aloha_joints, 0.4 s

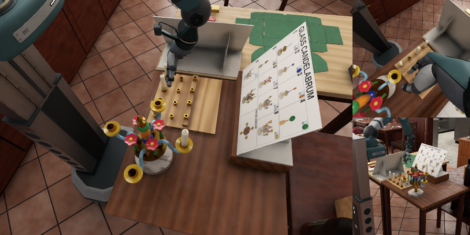R joints -12 57 95 45 -87, 480 59 273, -12 -64 -76, -30 75 -59, 22, tips 15 21 124, 15 72 125, 6 44 74. Torso joints 931. Base. Camera 624 -380 799, -15 50 -86, 98 21 -5
[-0.216, 0.993, 1.655, 0.781, -1.522, 0.22, 0.015, 0.021, 0.124, 0.015, 0.072, 0.125, 0.006, 0.044, 0.074, 0.931, 0.000, 0.000, 0.000]

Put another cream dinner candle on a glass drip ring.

[-0.292, 1.177, 1.516, 1.002, -1.956, 0.22, 0.015, 0.021, 0.124, 0.015, 0.072, 0.125, 0.006, 0.044, 0.074, 0.931, 0.000, 0.000, 0.000]
